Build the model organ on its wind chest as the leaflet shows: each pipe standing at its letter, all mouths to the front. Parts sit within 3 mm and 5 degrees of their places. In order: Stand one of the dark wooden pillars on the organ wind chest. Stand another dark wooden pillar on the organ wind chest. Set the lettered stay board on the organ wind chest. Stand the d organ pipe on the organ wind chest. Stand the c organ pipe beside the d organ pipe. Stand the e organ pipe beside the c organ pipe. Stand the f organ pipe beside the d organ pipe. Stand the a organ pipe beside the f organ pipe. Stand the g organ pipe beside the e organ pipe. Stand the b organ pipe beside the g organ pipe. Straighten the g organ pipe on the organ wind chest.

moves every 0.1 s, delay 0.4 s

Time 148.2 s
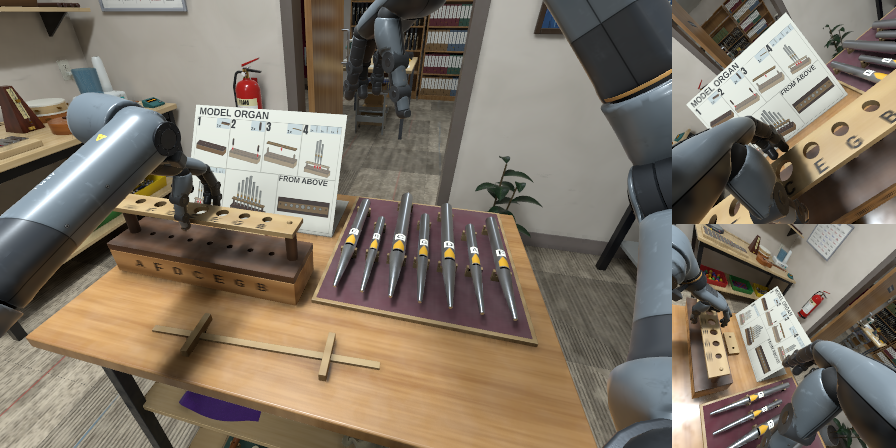C533 R514525365500600500456500590096t517487622i529606623m506607625r482607621e586536320 L434580386499600501477501403069t517496624i527411625m506411625r487460566e416561279 E475533

L465486468499492501500
L461496464498491502500
L460503462497492502500e466512471
L461507462497493502500
L462509461496493502500
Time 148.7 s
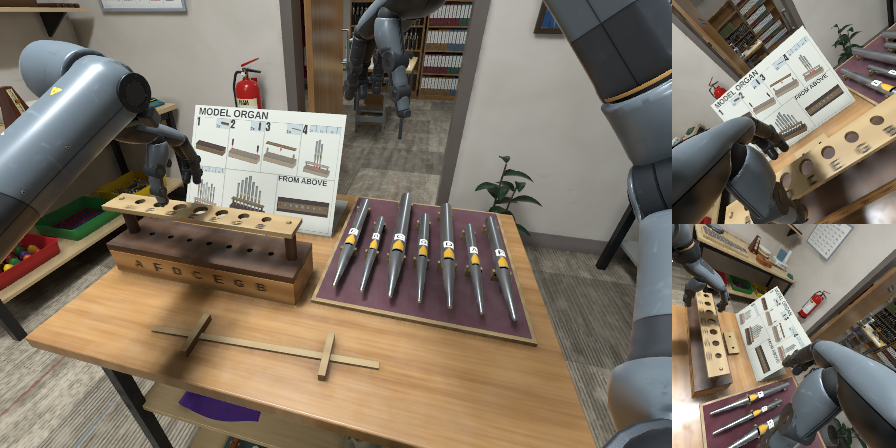C533 R514525365500600500456500590096t517487622i529606623m506607625r482607621e585536320 L426564378498600501485500401068t517496624i527411625m506411625r487460566e407558274 E475533

L462509461496492502500
L463509461497492502500
L464510460498492502500
L464509459498492502500
L464508459498491501500
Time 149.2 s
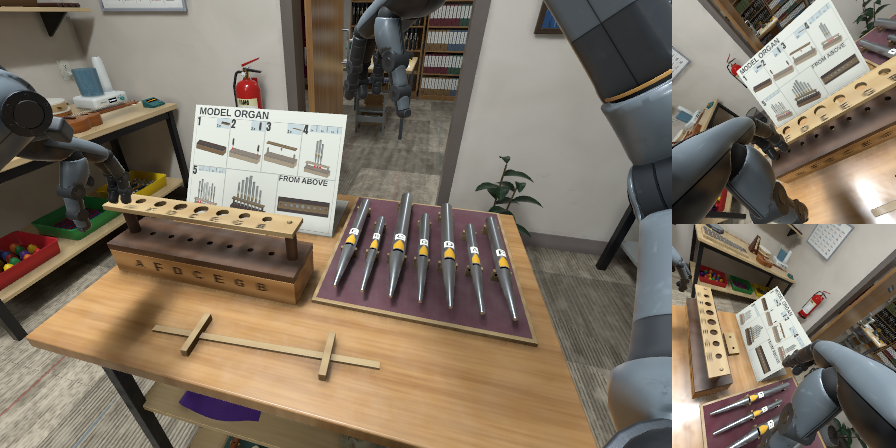C533 R514524365500600500456500590096t517487622i529606623m506607625r482607621e586536320 L403567354494600495502495400068t517496624i527411625m506411625r487460566e391565257 E475533

L464508458499490501500e484505459
L465507457500490501500e486504456
L466504456501489500500e489503454
L467502456501488499500e492501454
L469500455502488499500
